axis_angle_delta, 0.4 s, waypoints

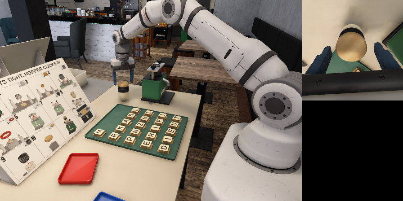R 736 -207 113, 1 0 -100, -52 -85 0, 78. Base. Camera 107 525 500, 47 -75 -46, -84 -54 2

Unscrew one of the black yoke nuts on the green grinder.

position: -8.4 -5.7 11.6; rotation: 0.12 0.08 0.99 1.9; gripper: 4.1
base: 0.0 0.0 0.0
